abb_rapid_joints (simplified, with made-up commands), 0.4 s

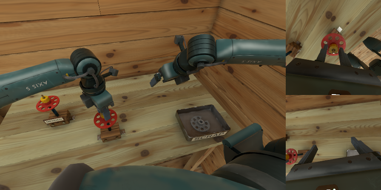R joints 103 77 -104 135 -119 70 63, 432 -287 1027, 56 0 -83, 0 -100 0, 110. L joints 84 11 -88 92 -96 90 9, 426 -27 963, 1 0 -100, -95 -31 0, 36. Torso joints 423. Base. Head -25 46. Camera 103 -34 1353, 64 -30 -71, -42 -91 0
T_ROB_R: MoveAbsJ [103.3,77.4,-104.1,134.9,-119.0,70.0,63.5], v10, fine, tool0;
T_ROB_R: g_MoveTo 110.0;
T_ROB_L: MoveAbsJ [84.5,10.7,-88.3,91.6,-95.7,90.5,8.9], v10, fine, tool0;
T_ROB_L: g_MoveTo 36.4;
Set_torso [423.2];
Set_base [0.0,0.0,0.0];
Set_head [-24.9,45.5];

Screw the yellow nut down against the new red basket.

T_ROB_L: MoveAbsJ [83.0,10.8,-86.7,91.8,-97.1,91.7,60.3], v20, fine, tool0;
